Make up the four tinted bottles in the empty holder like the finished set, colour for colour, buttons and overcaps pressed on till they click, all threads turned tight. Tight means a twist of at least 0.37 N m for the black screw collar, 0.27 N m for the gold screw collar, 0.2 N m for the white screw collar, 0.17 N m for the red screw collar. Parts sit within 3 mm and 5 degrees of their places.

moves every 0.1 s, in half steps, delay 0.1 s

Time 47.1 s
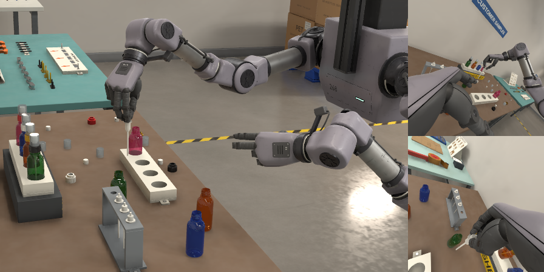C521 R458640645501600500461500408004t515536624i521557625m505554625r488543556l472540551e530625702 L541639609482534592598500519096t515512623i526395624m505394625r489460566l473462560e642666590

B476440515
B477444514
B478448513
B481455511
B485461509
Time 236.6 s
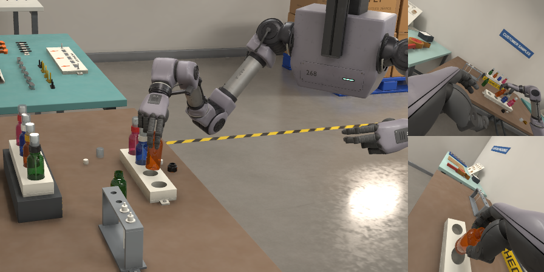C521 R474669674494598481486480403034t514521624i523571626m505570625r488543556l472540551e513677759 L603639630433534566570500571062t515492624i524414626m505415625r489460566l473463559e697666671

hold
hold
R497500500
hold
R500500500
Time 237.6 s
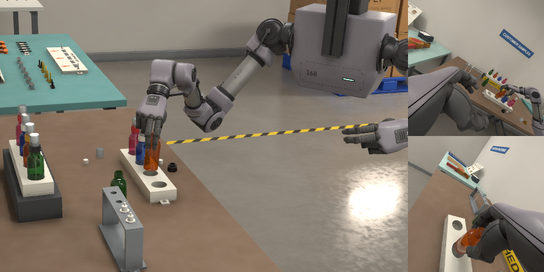C521 R473672676494598481485480403034t514521624i523571626m505570625r488543556l472540551e512678763 L603639630433534566570500571062t515492624i524414626m505415625r489460566l473463559e697666671

R500516503
R503510506
R505504507503500500500
R499502499510500495500
R492502488518500492500
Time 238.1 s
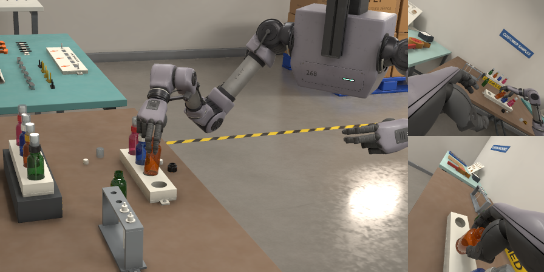C521 R474675677495598482485481403034t514521624i523571626m505570625r488543556l472540551e512679766 L603639630433534566570500571062t515492624i524414626m505415625r489460566l473463559e697666671

R491506481522500491500
R494510480522498491500
R497516486515498492500
R497518492508500497500
R497518497
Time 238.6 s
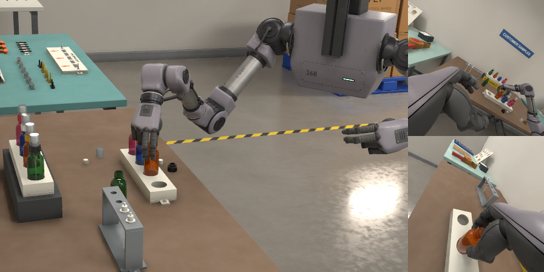C521 R472678673503600498485499401034t514521624i523571626m505570625r488543556l472540551e513674751 L603639629433534566570500571062t515492624i524414626m505415625r489460566l473463559e697666671

R500514500
R500510500t502514497i499492498
hold
hold
hold
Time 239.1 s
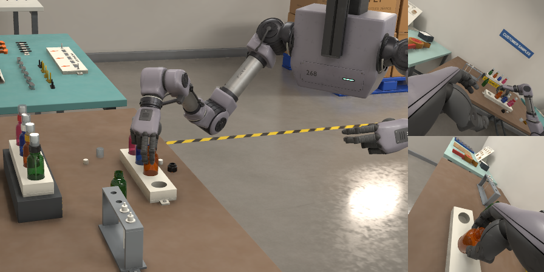C521 R472680673502600499485499401034t515521624i523570625m505570625r488543556l472540551e514675751 L603639630433534566570500571062t515492624i524414626m505415625r489460566l473463559e697666671

Rt501507499i500496499m500497499
Rt499500500i500500501m500500501
Rt500499500i500501500m500501500
hold
Rt500499500i500501500m500501500
R500500500i500501500m500501500
Rt500495500i500505500m500506500r500500501
Rt500493500i501509500m500509500r500498505l500499504
Rt500492500i501509500m500510500r500497506
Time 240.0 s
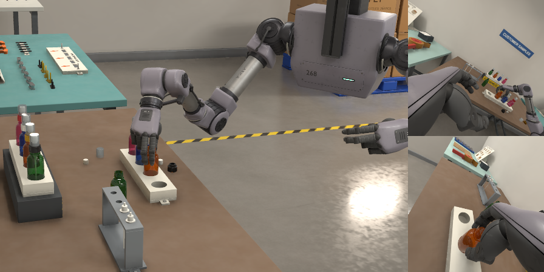C521 R472680673502600499485499401044t515516624i523575626m505575626r488543556l472540551e514675751 L603639630433534566570500571062t515492624i524414626m505415625r489460566l473463559e697666671

Rt500496500m500506500r500498507l500499505
Rr500500505l500499504
Rr500500504l500499504
hold
hold
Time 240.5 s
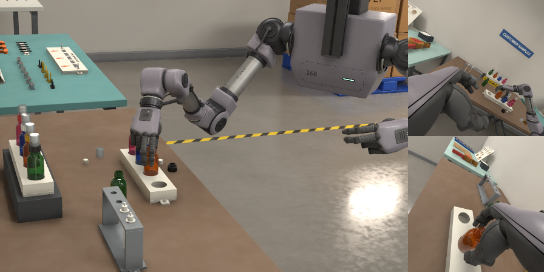C521 R472680673502600499485499401057t514511624i524582626m505583626r489540566l473538559e514675751 L603639630433534566570500571062t515492624i524414626m505415625r489460566l473463559e697666671

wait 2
R500494500
R500484500
R500466500
R500446500
R500436500t501504500i500497500m500496500
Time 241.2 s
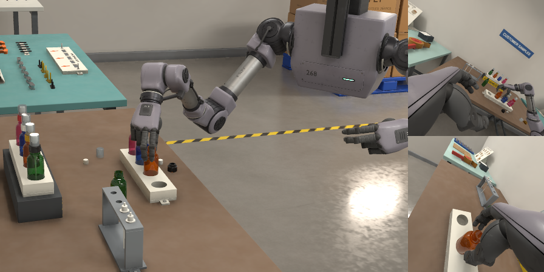C521 R472675673502600499485499401057t514511624i524582626m505583626r489540566l473538559e513674750 L603639630433534566570500571062t515492624i524414626m505415625r489460566l473463559e697666671

R500436500t501507500i499494500m500493500
R500448500t500510500i499491500m500490500
R500470500t500510500m500494500
R500486500t500503500i499494500m500494500
Rt500503500i500495500m500496500
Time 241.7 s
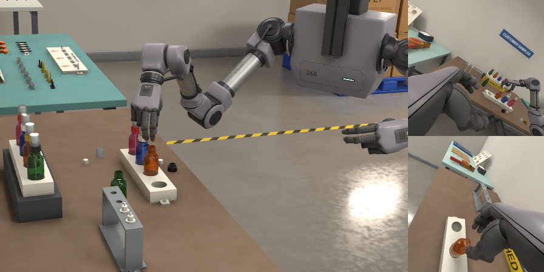C521 R472662673502600499485499401037t515522624i523573626m505573626r489540566l473538559e510668745 L603639630433534566570500571062t515492624i524414626m505415625r489460566l473463559e697666671

Rt500501500i500498500m500498500
Rt500507499i500496499m500497499r500500499l500500499
Rt500501500i500499500m500499500r500500501l500500501
Rt500501500 B503501500
Ri500501500r500500501 B513503500
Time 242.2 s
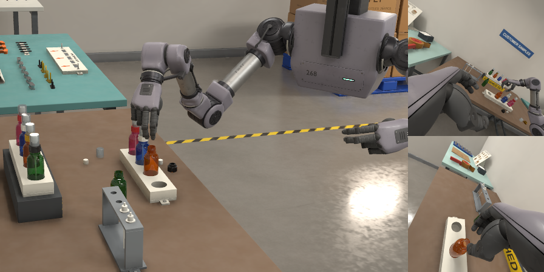C521 R472662673502600499485499401029t515525624i522569625m505569625r489540566l473538559e510667744 L603639630433534566570500571062t515492624i524414626m505415625r489460566l473463559e697666671

B526506500
B539509500
B549512501
B557514501
B558514500
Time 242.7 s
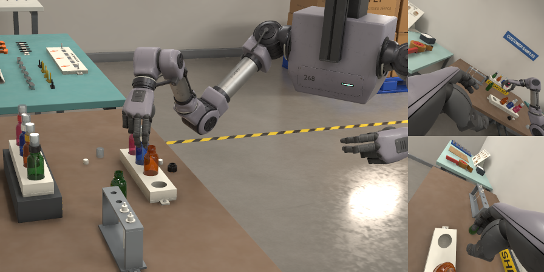C521 R467662654502600499485499401029t515525624i522569625m505569626r489540566l473538560e505667728 L598639611433534566570500572062t515492624i524414626m505415625r489460566l473463559e692666655

B556513500
B550512500
B541510500
B530507500
B517504501
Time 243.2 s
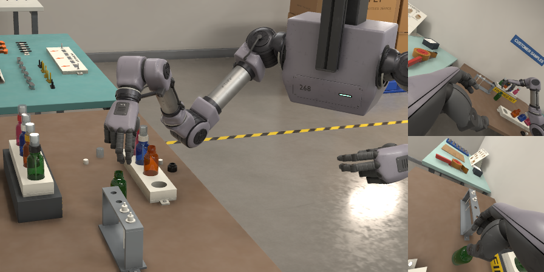C521 R459662626502600499485499401029t515525624i522569625m505569626r489540566l473538560e498667700 L590638583433534566570500571062t515492624i524414626m505415625r489460566l473463559e685666626

hold
hold
hold
hold
hold
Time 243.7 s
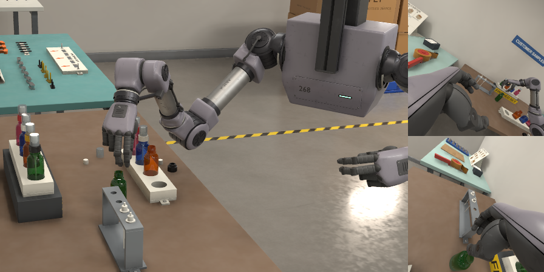C521 R459662624502600499485499401029t515525624i522569625m505569626r489540566l473538560e497667695 L590639581433534566570500572062t515492624i524414626m505415625r489460566l473463559e684666622

hold
hold
R501498484500504500500
R504496463500508500500
R507494433501514501500
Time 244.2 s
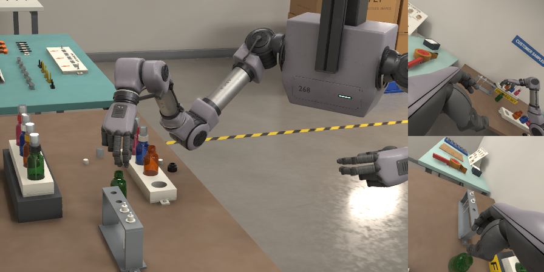C521 R459661622502600499483499401029t515525624i522569625m505569626r489540566l473538560e497667694 L590639581433534566570500572062t515492624i524414626m505415625r489460566l473463559e684666622

R508492412501518501500
R510492398500522503500
R510494392500522503500
R510504392500522503500
R510512398502522504500
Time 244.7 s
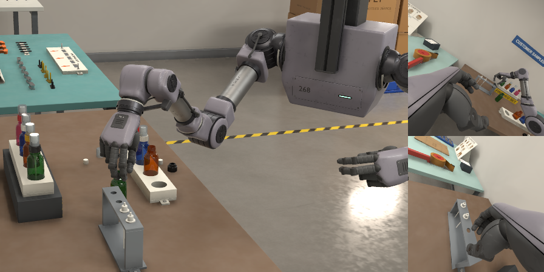C521 R462660593502600500464500407029t515525624i522569625m505569626r489540566l473538560e512654668 L590639581433534566570500572062t515492624i524414626m505415625r489460566l473463559e684666622

R509518413502520504500
R507518428500516503500
R503514456499510501500
R502510477499506501500
R500506492
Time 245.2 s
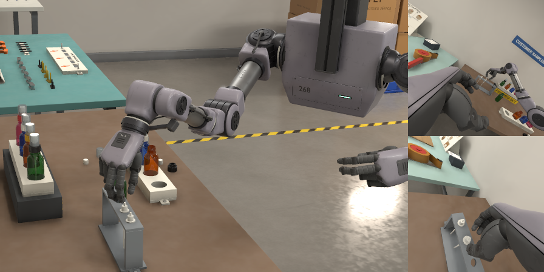C521 R463664578501600501453501412029t515525624i522569625m505569626r489540566l473538560e517644660 L590639581433534566570500572062t515492624i524414626m505415625r489460566l473463559e684666622

R500502497
hold
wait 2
R500508500
R500518500
R500526500499500501500
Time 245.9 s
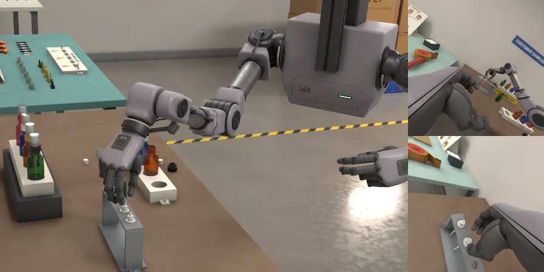C521 R463665577500600500453500412029t515525624i522569625m505569626r489540566l473538560e518644660 L590639581433534566570500572062t515492624i524414626m505415625r489460566l473463559e684666622

R500528500t500501500i500499500m500498500
R500520500t500504500i500495500m500494500
R500510500
Rt500504500i500495500m500494500
R500502500t500504500i500495500m500494500
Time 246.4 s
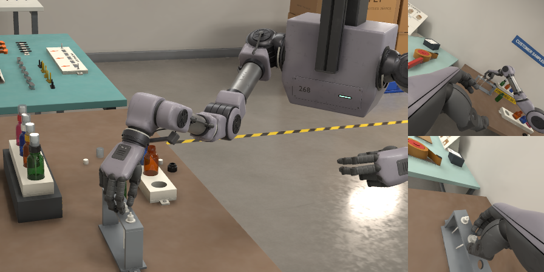C521 R463671577500600500453500412022t515528624i522565625m505564626r489540566l473538560e519647661 L590639581433534566570500572062t515492624i524414626m505415625r489460566l473463559e684666622

Rt500504500i500495500m500494500
R500500500t500504500i500495500m500494500
Rt500504500i500495500m500494500
Rt500504500i500495500m500496499
Rt500499500i499495500m500499499
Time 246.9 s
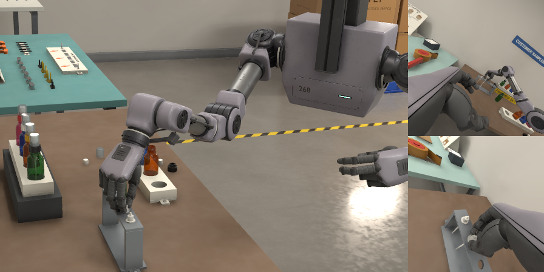C521 R463671577499600500453500412010t515533624i521558625m505557626r489540566l473538560e519647661 L590639581433534566570500572062t515492624i524414626m505415625r489460566l473463559e684666622

Ri499494500
R500492500t500508498i500497499m500494498r500500499l500500499
R500478500t501515496i500496498m500492497r500500497l500500497
R500454500i500496497
R501432501m500491495r500500497l500500497
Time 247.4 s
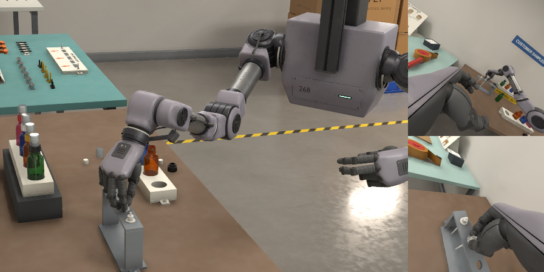C521 R463669577499600500453500412007t515534624i521555626m505557627r489540565l473538559e518646661 L590639581433534566570500572062t515492624i524414626m505415625r489460566l473463559e684666622

R503418500i500494497m500490495r500500497l500500498
R501412499i499492497m500494497r500500497l500500498
R500414500m500495498r500500497l500500498
R499424501
R499450501r500501497l500501498
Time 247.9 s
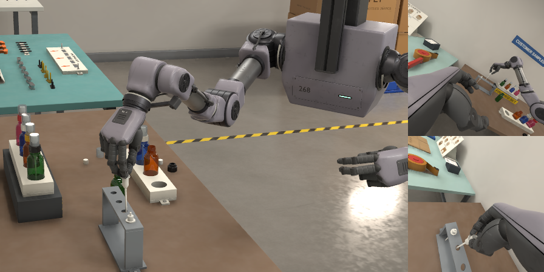C521 R464647577499600500453499412004t515535624i521556625m505554625r489540560l473538555e517635657 L590639581433534566570500572062t515492624i524414626m505415625r489460566l473463559e684666622

R500474500
R500490500
Rt502511496r500501498l500501498
R500500500
hold
